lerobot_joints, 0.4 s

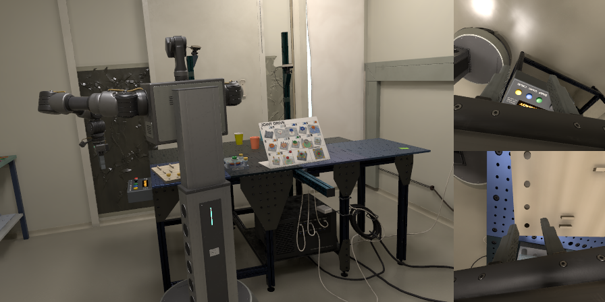R joints 93 33 -115 132 -71 -14 84, 371 -227 112, 0 -1 -100, 98 21 0, 35. L joints 100 57 -115 124 -73 -4 66, 407 364 147, -1 -1 -100, 100 0 -1, 60. Torso joints 791. Base. Camera -1589 568 574, 89 -42 -20, -44 -90 -7
{"right_j1.pos": 92.6, "right_j2.pos": 32.9, "right_j3.pos": -115.2, "right_j4.pos": 132.4, "right_j5.pos": -70.9, "right_j6.pos": -14.0, "right_j7.pos": 84.5, "right_grip.pos": 32, "left_j1.pos": 100.2, "left_j2.pos": 56.7, "left_j3.pos": -115.4, "left_j4.pos": 124.4, "left_j5.pos": -72.5, "left_j6.pos": -3.9, "left_j7.pos": 65.8, "left_grip.pos": 54, "t1.pos": 790.8, "forward.pos": 0.0, "left.pos": 0.0, "turn_left.pos": 0.0}

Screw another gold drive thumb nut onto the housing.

{"right_j1.pos": 91.4, "right_j2.pos": 15.4, "right_j3.pos": -111.2, "right_j4.pos": 122.6, "right_j5.pos": -71.7, "right_j6.pos": -9.9, "right_j7.pos": 65.4, "right_grip.pos": 32, "left_j1.pos": 100.1, "left_j2.pos": 56.7, "left_j3.pos": -115.4, "left_j4.pos": 124.3, "left_j5.pos": -72.4, "left_j6.pos": -3.9, "left_j7.pos": 65.7, "left_grip.pos": 54, "t1.pos": 791.2, "forward.pos": 0.0, "left.pos": 0.0, "turn_left.pos": 0.0}
